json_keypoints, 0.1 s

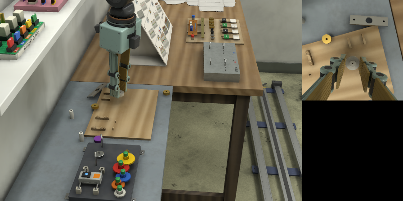R 777 -305 64, 9 -4 -100, -39 -92 0, 33. Base. Camera 542 871 759, 9 -84 -53, -99 -10 0
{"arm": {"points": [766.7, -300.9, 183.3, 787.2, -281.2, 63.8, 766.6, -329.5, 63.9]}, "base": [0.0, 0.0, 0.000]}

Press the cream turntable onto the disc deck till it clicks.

{"arm": {"points": [769.0, -262.3, 199.5, 782.3, -258.2, 79.9, 773.6, -276.4, 80.0]}, "base": [0.0, -0.1, 0.000]}
